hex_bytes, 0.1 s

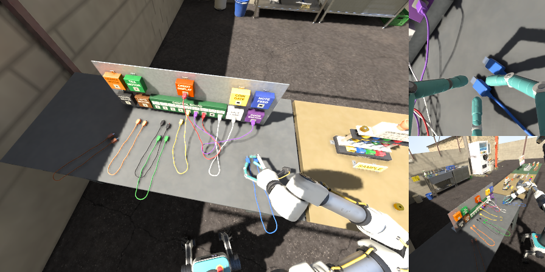R 229 712 229, -10 71 70, 10 71 -70, 30, tips 0 -22 199, 19 11 199, -18 11 200. Base. Camera 750, 0 89 46, 100 0 0

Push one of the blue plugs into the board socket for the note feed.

7EC81B84C800800800D3D800800800800800800800800800800800800
